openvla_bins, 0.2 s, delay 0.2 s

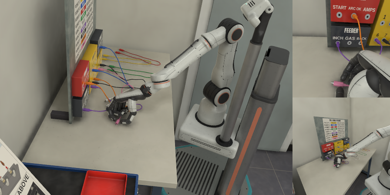R -137 122 1472, -30 95 9, -90 -31 29, 7, tips 24 46 155, 25 88 157, 9 61 105, -14 57 94, -30 55 85. Base. Camera 918, 11 -83 -55

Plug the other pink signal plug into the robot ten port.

128 129 128 128 128 128 0 128 129 128 128 125 128 128 128 128 128 128 128 128 128 128 128 128 128
